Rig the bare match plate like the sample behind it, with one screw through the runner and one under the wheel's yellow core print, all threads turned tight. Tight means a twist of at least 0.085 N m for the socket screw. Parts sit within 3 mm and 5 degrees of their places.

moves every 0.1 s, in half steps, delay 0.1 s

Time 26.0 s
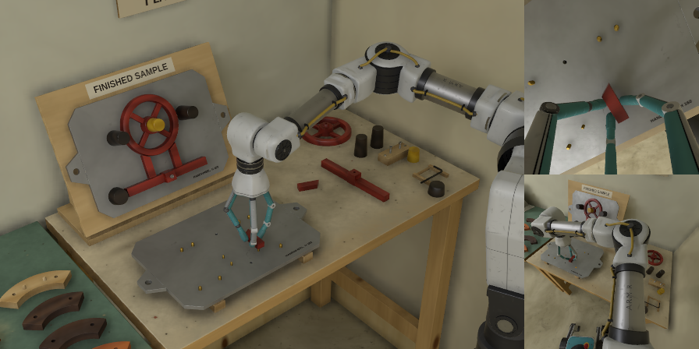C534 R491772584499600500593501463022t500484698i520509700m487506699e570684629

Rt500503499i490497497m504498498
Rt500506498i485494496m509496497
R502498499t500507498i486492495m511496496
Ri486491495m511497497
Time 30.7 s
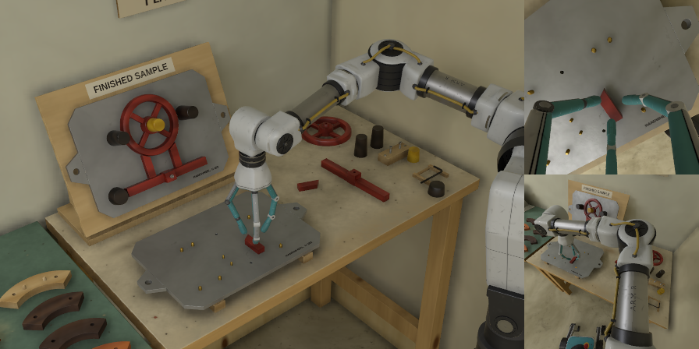C534 R495770594500600501586501450039t500474700i523513700m478513700e576682636

R561504626500596500500e577492575
R561508622500602500500
R557508617500604500500
R556508612500604500500e569496554
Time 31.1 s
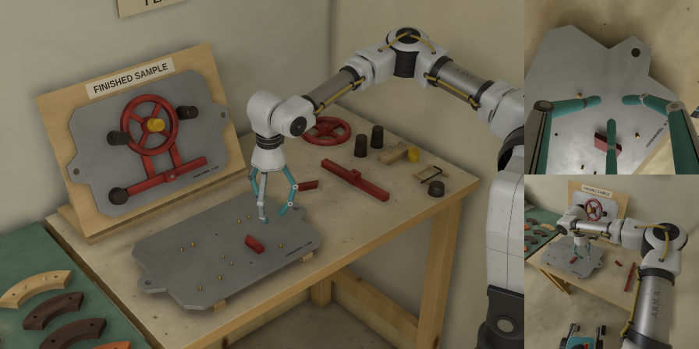C534 R505771614500600500548501412039t500474700i523513700m478512700e589681648

R555508611500604500500e571498550
R555508611500604500500e567498545
R556508612500604500500e568500542
R558508618500604500500e571500540
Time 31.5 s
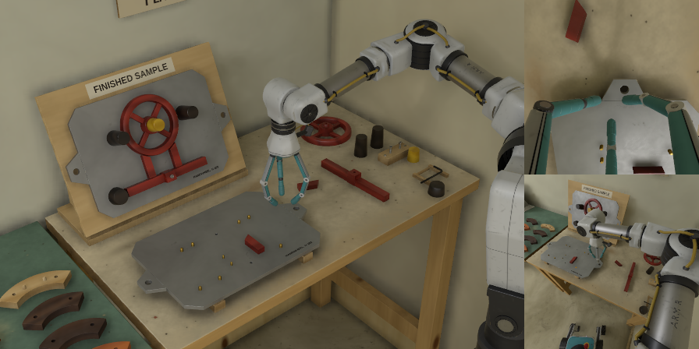C534 R513773632500600500493500400039t500474700i523513700m478512700e600680656

R562510623500604500500
R561510622500594500500
R558510614500580500500
R546506590502558499500
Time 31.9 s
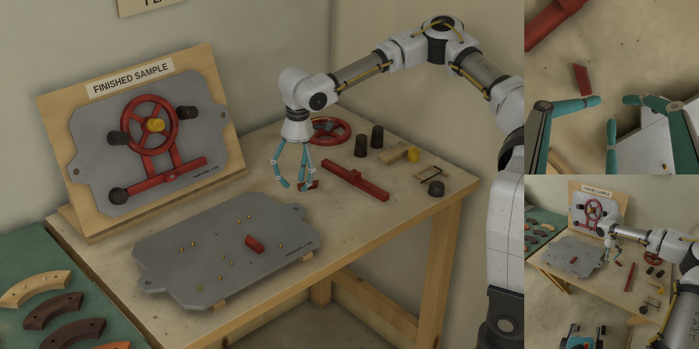C534 R522775650500600500447500415039t500474700i523513700m478512700e612681662

R533504563502536499500
R519500533
hold
R504498502
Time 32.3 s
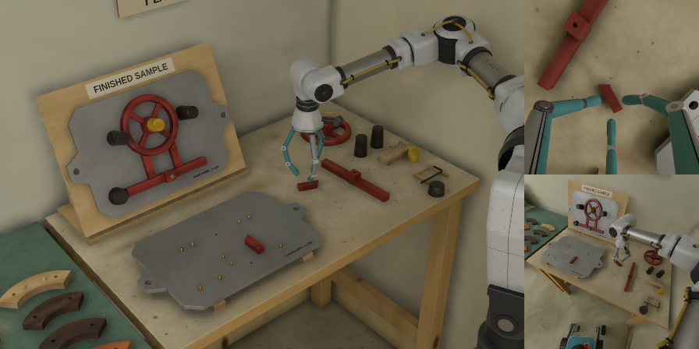C534 R527775660500600500431500428039t500474700i523513700m478512700e617682664

hold
hold
R500514497e497506500
R500530497e495510504
R500542497e493518500
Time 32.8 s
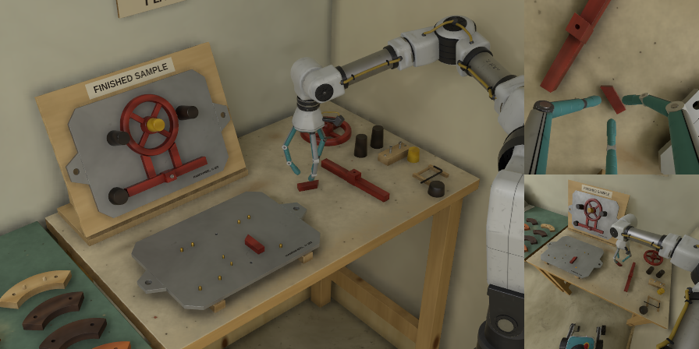C534 R527777661500600500431500428039t500474700i523513700m478512700e616682664

R500544497e493518500
R500534497
R500524497
hold
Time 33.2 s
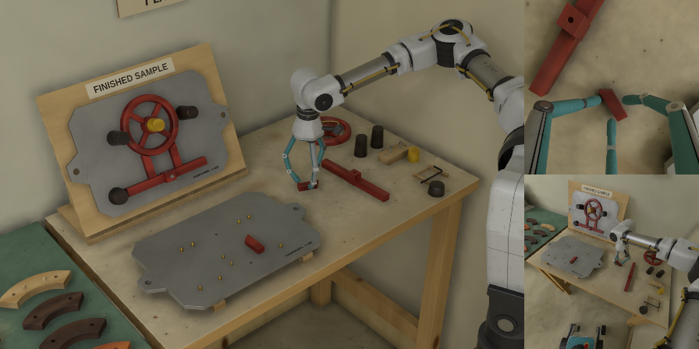C534 R527784661501600500431501428039t500474700i523513700m478512700e615685664

hold
hold
R500498497t500504500i497499500m503499500
Rt500506500i495498500m505497500
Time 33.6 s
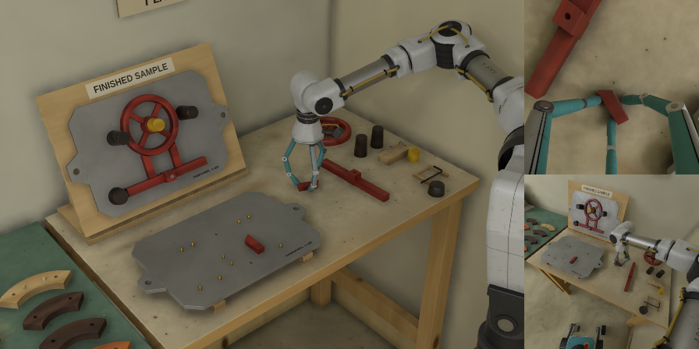C534 R527785661500600500431501428037t500475700i522513700m478512700e615685664

Rt500506500i496498500m505497500
Rt500504500i496497500m504498500
Rt500505498i494496498m506497498
R500496497500502500500t500510497i488493496m512493496
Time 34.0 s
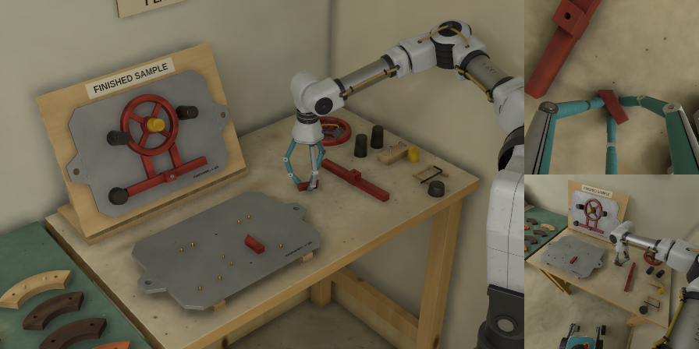C534 R527785661500600500431500428027t500481700i518511700m483509700e615685664

Rt500512496i484491494m515492494
Rt500509497m512495496
Rt500505499i487491496m506503500
Rt500501500i491491497m501509502
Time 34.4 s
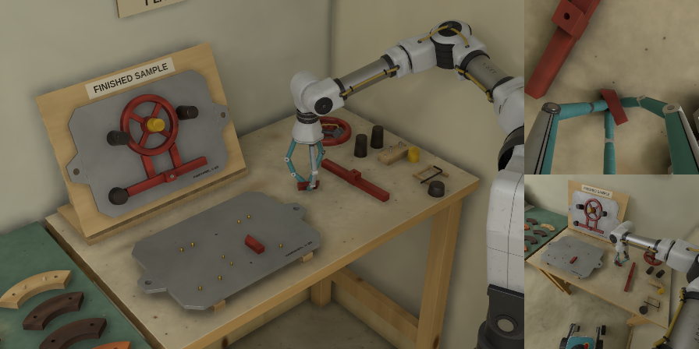C534 R527785661500600500430500428015t500488697i517512699m491500696e615685664

Rt500499501i494491498m500509502
Rt500497501i495493498m498508501
Ri494495498m498506501
R500496497t500498501i494498499m498503501
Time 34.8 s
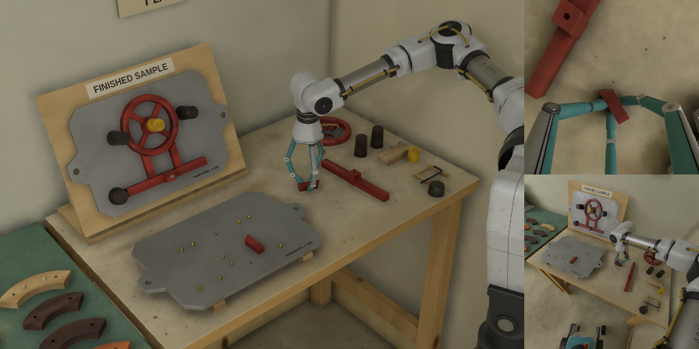C534 R527785661500600500430500428021t500485699i520509700m487507699e615685664

R502484496i495499499
R502470489500496500500t500499500
R507460465501484502500i496499499m500502500
R512458437500468500500t500499500
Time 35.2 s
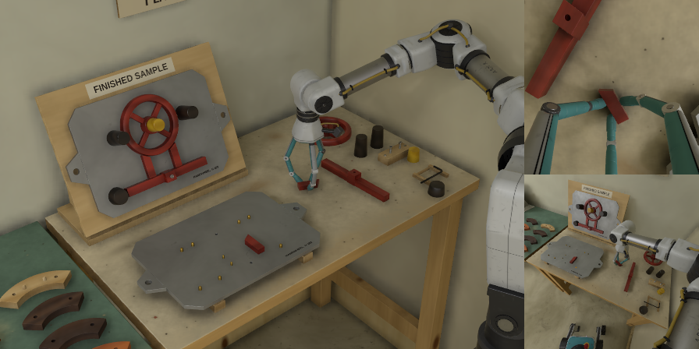C534 R527782659500600500432500427024t500483699i519511700m485508699e616684664

R515460408500444500500
R518464388500424500500i497498499e503482498
R519470380500410500500e496482495
R521474382500404500500e494486495
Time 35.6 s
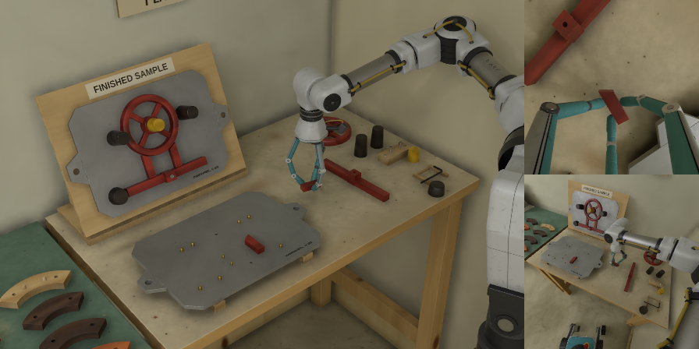C534 R529777646500600500457500410025t500483699i518511700m484508699e617681664

R520478387500402500500e487486492
R518482391499400498500
R517482394500400497500t500501500
R517482394502400499500
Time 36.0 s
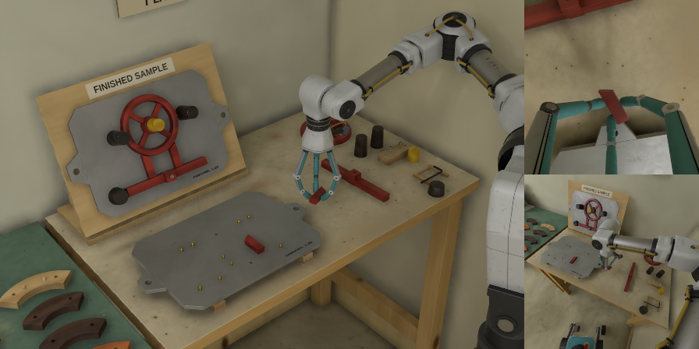C534 R532773628500600500510500400025t500483699i519511700m484508699e614678662

R517482394500400500500e473492487
R518480391500400500500e468490483
R518478386499402498500e463486480
R521480382499402498500e454490474
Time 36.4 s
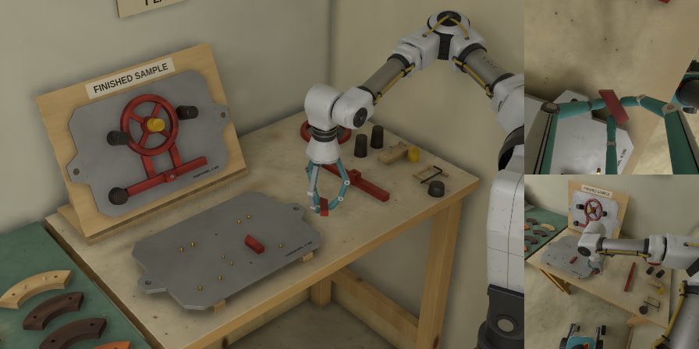C534 R535770609500600501566501425025t500483699i519511700m485509699e608676659

R519480383499410498500t500499500e453490472
R518480388500422500500e455486471
R514484411500446500500e464490477
R510488436500468500500t500501500m500501500
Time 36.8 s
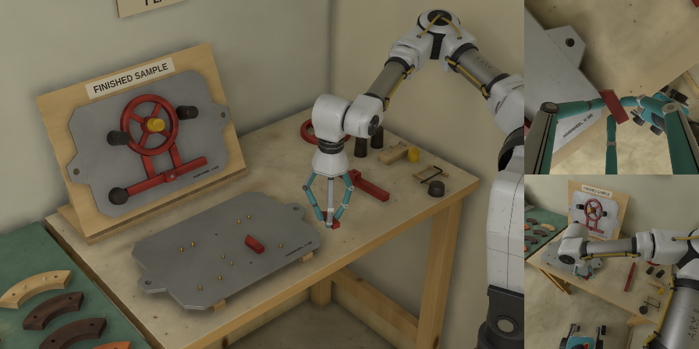C534 R537768594500600501591501458025t500482699i519511700m484509699e600674654

R509494464500484500500t500502499i495497498m502500499
Ri494496498
Ri496497499
Rt500504499i492495497m505499499
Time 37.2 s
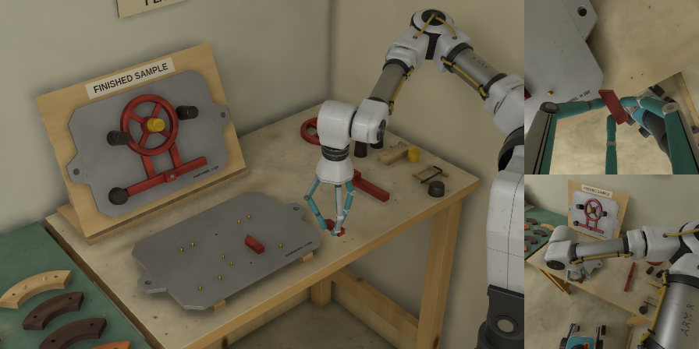C534 R538767588500600501594501467024t500483699i518511700m485508699e598673653

Rt500508498i487492495m510497497
Rt500508498i485491495m511496497
R500498497t500506499i488492496m509498498
Rt500502500i491493497m504504500 B505505500
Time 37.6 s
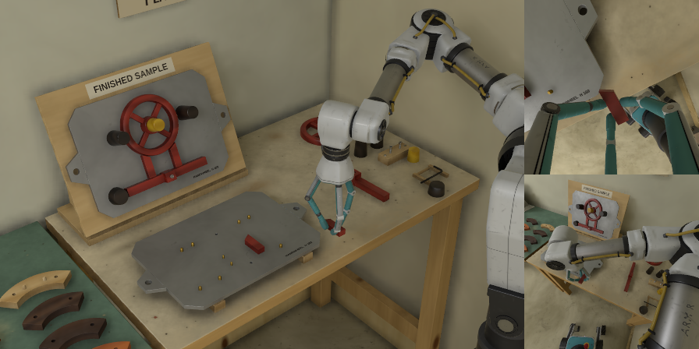C534 R538767588500600501595501467018t500486698i518511700m488504698e599673653

Rt500499500i493494497m501506501 B513513500
Ri494495498m499505501 B522522500
Rt500499500i495496498 B530530500
Rt500499501i495497499m499504501 B537537500
